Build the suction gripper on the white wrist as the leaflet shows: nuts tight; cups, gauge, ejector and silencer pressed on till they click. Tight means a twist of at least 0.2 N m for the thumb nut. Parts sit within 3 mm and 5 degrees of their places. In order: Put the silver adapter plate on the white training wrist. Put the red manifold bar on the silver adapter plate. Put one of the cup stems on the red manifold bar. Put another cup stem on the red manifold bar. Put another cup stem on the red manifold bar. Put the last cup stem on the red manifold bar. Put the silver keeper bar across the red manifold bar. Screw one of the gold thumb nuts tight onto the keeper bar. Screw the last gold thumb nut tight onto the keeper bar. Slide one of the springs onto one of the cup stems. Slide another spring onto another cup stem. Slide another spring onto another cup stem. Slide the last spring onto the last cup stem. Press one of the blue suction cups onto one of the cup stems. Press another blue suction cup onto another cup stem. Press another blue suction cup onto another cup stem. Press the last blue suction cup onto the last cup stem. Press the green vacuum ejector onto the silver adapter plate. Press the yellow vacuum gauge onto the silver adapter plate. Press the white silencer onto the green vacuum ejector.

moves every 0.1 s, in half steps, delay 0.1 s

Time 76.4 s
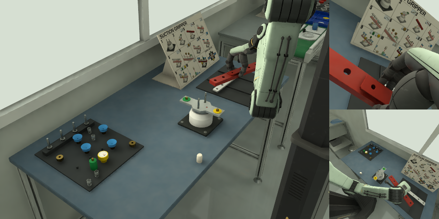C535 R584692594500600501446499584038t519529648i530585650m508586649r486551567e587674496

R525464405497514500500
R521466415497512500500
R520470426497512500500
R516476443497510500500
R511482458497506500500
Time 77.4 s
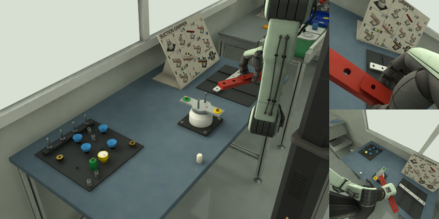C535 R590683569500600500457500590038t519529648i530585650m508586649r486551567e583676478

hold
B500500502
B500500509
B500500519
B500500529
R499496499 B500500538
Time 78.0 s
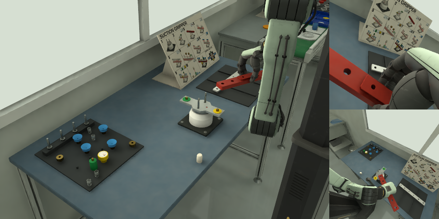C535 R586683569500600500454500589038t519529648i530585650m508586649r486551567e583676478

B500500546
R499496499 B500500552
B500500557
R499496499 B500500561
B500500562
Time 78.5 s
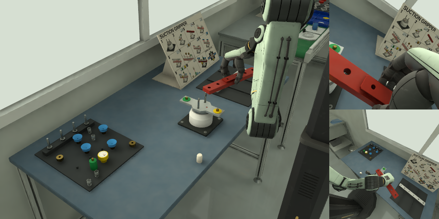C535 R566683565500600500437500578038t519529648i530585650m508586649r486551567e580676474

B500500562
B499500559
B499500556
B500500551
Rt504536488m499481493 B500500543
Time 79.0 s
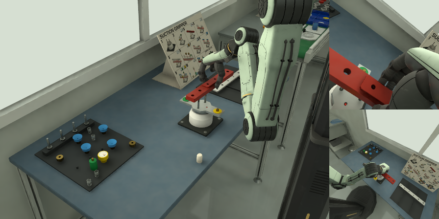C535 R544683554500600500421500562038t519529648i530585650m508586649r486551567e578676470

B500500534
B500500525
B499500516
R504494502
hold
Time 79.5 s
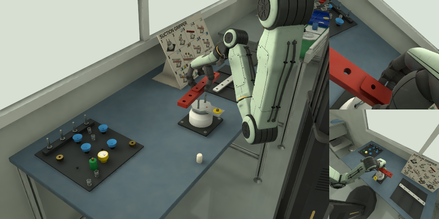C535 R534683548500600500415500553038t520529648i530585650m508585649r486551567e578676469

R500496500
hold
hold
hold
R510508502500506500500
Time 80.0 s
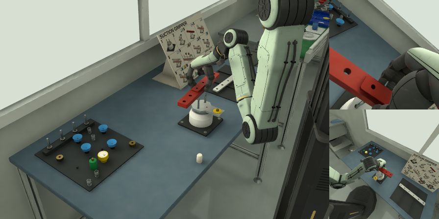C535 R535683549500600500415500553038t520529648i530585650m508585649r486551567e578676469

R518522505500512500500
R515520505500512500500
R508512503
R506504500500502500500
R501498499
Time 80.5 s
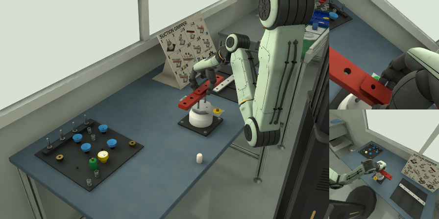C535 R538688550500600499420500559038t520529648i530585650m508585649r486551567e579676464

hold
hold
hold
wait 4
R500500497503500500500
R500506497504500499500
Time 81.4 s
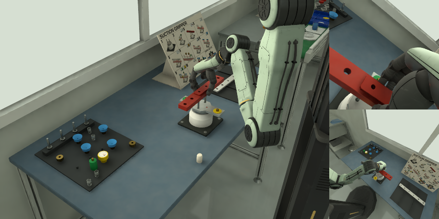C535 R538688550500600500420500560038t520529648i530585650m508585649r486551567e579676463

R501508499
R500506500
R500506500
R500508500
hold
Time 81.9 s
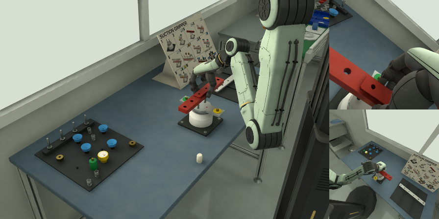C535 R538692550501600501420500560038t520529648i530585650m508585649r486551567e579676461

hold
hold
R500516500
R500534500
R500540497
